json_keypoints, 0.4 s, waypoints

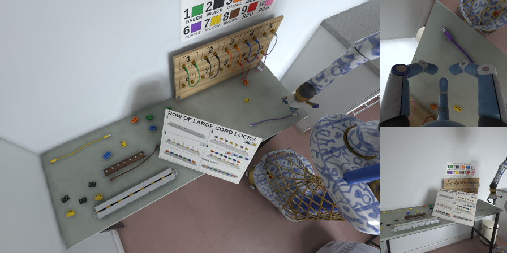R 370 125 75, 19 -28 -94, -24 92 -32, 25, tips 0 -21 133, 18 10 132, -18 10 132. Base. Camera 2 860 1016, 38 -16 -91, -29 -96 4
{"arm": {"points": [347.7, 159.2, 187.5, 375.5, 104.7, 81.8, 364.8, 146.1, 67.3], "thumb": [0.0, -21.0, 132.6], "index": [17.7, 10.1, 132.3], "middle": [-17.8, 10.2, 132.2]}, "base": [0.0, 0.0, 0.000]}

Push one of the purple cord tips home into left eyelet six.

{"arm": {"points": [336.6, 129.7, 176.8, 339.3, 67.6, 71.7, 338.4, 110.1, 56.3], "thumb": [0.0, -20.1, 132.0], "index": [17.6, 10.1, 132.4], "middle": [-17.6, 10.5, 132.1]}, "base": [0.0, 0.3, 0.000]}
